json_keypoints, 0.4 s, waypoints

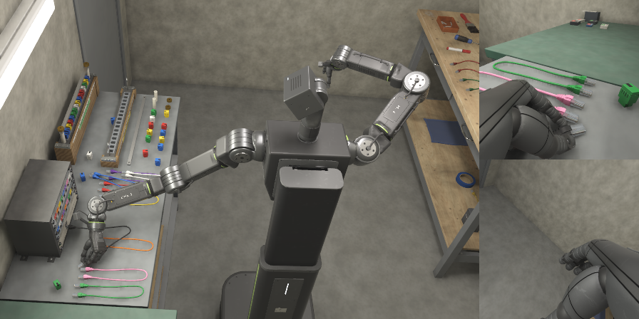R 545 -159 354, 0 0 -100, 100 0 0, 81, tips 13 -10 103, 18 89 104, 3 90 105, -11 90 102, -24 88 86. L -154 744 12, -46 51 -73, 74 67 0, 4, tips 13 -27 105, 13 -51 106, 5 -37 62, -8 -34 55, -18 -32 49. Base. Camera -1159 343 1588, 70 -7 -71, -2 -100 8
{"right": {"points": [545.1, -158.9, 473.5, 494.5, -159.0, 353.6, 595.1, -159.1, 353.4], "thumb": [12.5, -10.3, 103.3], "index": [17.8, 89.0, 104.3], "middle": [3.3, 89.6, 105.3], "ring": [-10.6, 89.9, 102.2], "little": [-23.7, 87.8, 85.8]}, "left": {"points": [-98.9, 683.0, 99.7, -145.0, 751.9, 12.2, -162.8, 735.9, 12.2], "thumb": [12.8, -27.1, 105.0], "index": [13.5, -50.7, 106.1], "middle": [4.8, -36.6, 62.4], "ring": [-8.0, -33.8, 55.2], "little": [-17.9, -32.3, 49.4]}, "base": [0.0, 0.0, 0.000]}

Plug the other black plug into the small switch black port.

{"right": {"points": [545.0, -158.9, 473.5, 494.6, -158.8, 353.6, 595.2, -159.0, 353.5]}, "left": {"points": [-98.8, 683.4, 100.2, -146.4, 751.0, 12.6, -161.2, 737.6, 12.6], "thumb": [15.7, -49.4, 95.0], "index": [17.3, -28.4, 95.3], "middle": [5.8, -36.6, 59.4], "ring": [-8.0, -33.8, 53.2], "little": [-17.4, -32.8, 47.4]}}
